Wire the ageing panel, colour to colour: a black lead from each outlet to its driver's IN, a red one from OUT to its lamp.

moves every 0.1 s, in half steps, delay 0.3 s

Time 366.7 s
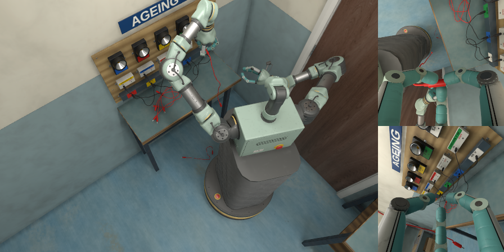C563 R569817500410500544500600500021t500481646i516509646m484509646e685787480 L509749478499600500428500569012t500514631i512493631m487494631e470720428

hold
hold
hold
hold
hold
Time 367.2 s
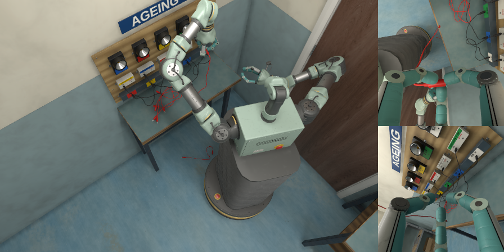C563 R569817500410500544500600500021t500481646i516509646m484509646e685787480 L509749478499600500428500569012t500514631i512493631m487494631e470720428

hold
hold
hold
hold
hold
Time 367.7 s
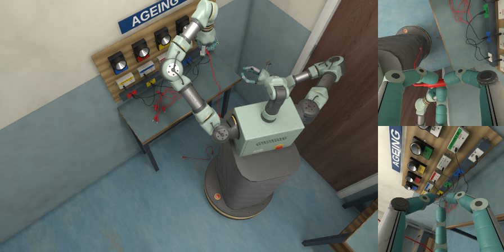C563 R569817500410500544500600500021t500481646i516509646m484509646e685787480 L509749478499600500428500569012t500514631i512493631m487494631e470720428

hold
hold
hold
hold
hold
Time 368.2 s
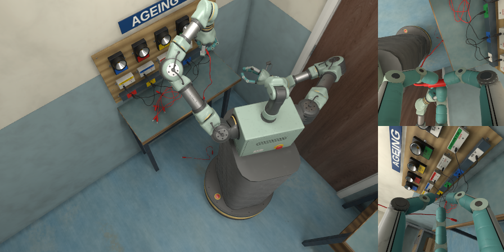C563 R569817500410500544500600500021t500481646i516509646m484509646e685787480 L509749478499600500428500569012t500514631i512493631m487494631e470720428

hold
hold
hold
hold
hold
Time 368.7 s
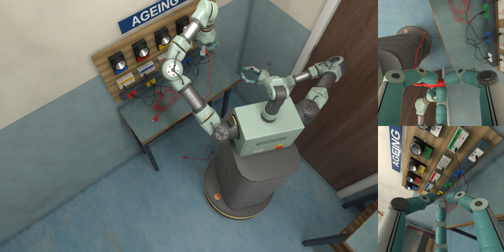C563 R569817500410500544500600500021t500481646i516509646m484509646e685787480 L509749478499600500428500569012t500514631i512493631m487494631e470720428

hold
hold
hold
hold
hold
